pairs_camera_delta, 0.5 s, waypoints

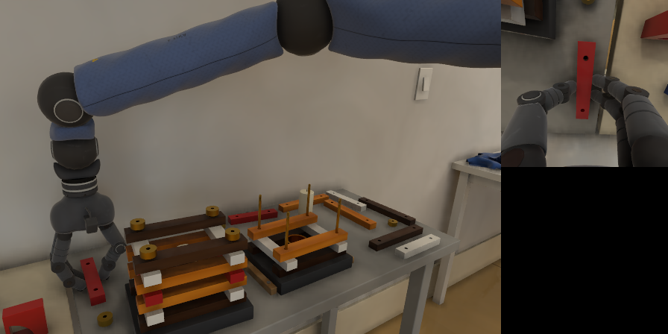R -325 217 715, -3 95 30, -85 13 -50, 23, tips 0 -24 177, 15 21 178, -15 21 179. Base. Camera 456, 2 -95 -31

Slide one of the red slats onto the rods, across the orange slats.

position x=+1 y=-18 z=-5 grip=-18 thumb thumb_x=+0 thumb_y=+25 thumb_z=-11 index index_x=+0 index_y=-19 index_z=-8 middle middle_x=+0 middle_y=-20 middle_z=-8 | base forward=+0 left=+0 turn_left=+0.0
